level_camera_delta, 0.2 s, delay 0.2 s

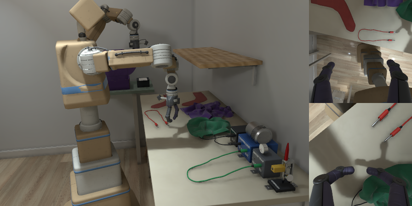R 75 504 1224, -1 100 -1, 50 1 87, 26, tips 0 -22 130, 0 21 131. L -129 238 1572, 0 100 0, 35 0 -94, 126, tips 0 75 146, 0 -74 147. Base. Camera 581, -1 31 95, 100 5 0

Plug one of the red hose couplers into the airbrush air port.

R478505609500561500501t500500500i500500500 L499500501500500500500 B500500500
